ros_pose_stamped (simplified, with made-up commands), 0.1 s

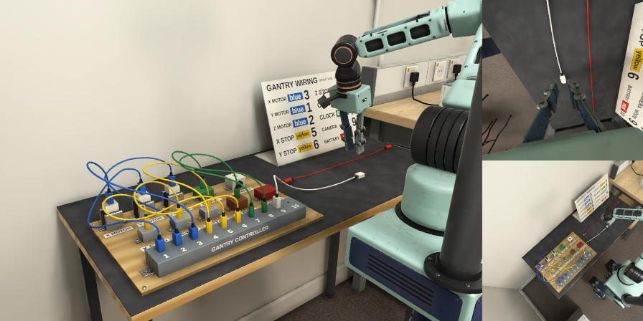R 426 -237 111, 1 -26 -97, 100 3 0, 24. Base. Camera -309 676 514, 76 -53 -37, -58 -82 -1
pose: {position: {x: 0.4262, y: -0.2367, z: 0.1111}, orientation: {x: 0.692, y: 0.710, z: -0.090, w: 0.093}}
gripper: {position: 0.0241}
base: {forward: 0.0000, left: 0.0000, turn_left: 0.000}

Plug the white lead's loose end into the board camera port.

pose: {position: {x: 0.4239, y: -0.2401, z: 0.0918}, orientation: {x: 0.677, y: 0.695, z: -0.172, w: 0.170}}
gripper: {position: 0.0235}
base: {forward: 0.0001, left: 0.0001, turn_left: 0.000}
